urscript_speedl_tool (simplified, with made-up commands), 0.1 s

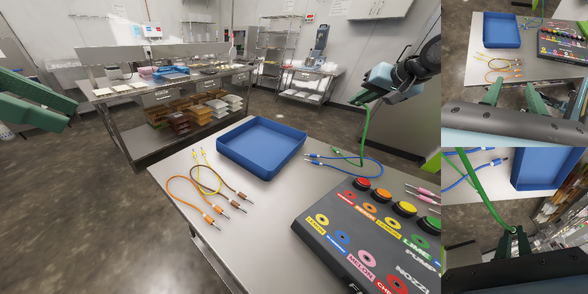R 452 171 478, -1 74 67, -90 -30 32, 13. L -205 78 175, 62 71 34, 47 1 -88, 46. Base. Head 0 37. Camera 1289, 0 60 80, 100 0 0

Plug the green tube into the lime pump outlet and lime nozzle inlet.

right: speedl(in_tool([-0.062, 0.047, -0.139, 0.27, 0.33, 0.96]), a=5)
right: rq_move(255)
left: speedl(in_tool([0.000, 0.000, 0.000, 0.00, 0.00, 0.00]), a=5)
left: rq_move(149)
set_base([0.000, 0.000, 0.00])
set_head([0.00, 0.00])
